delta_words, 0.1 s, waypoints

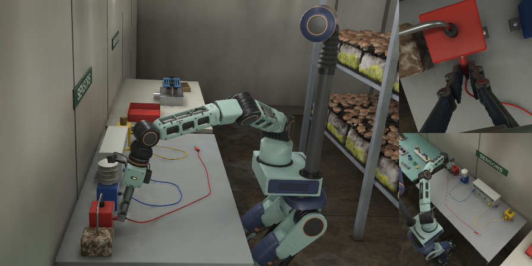R -201 735 1303, -25 97 -1, -7 -1 100, 14. Base. Camera 802, 2 33 94, 100 -6 0

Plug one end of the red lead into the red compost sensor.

R left 15 near 1 cw 1 tipleft 1 close 13 B500500500
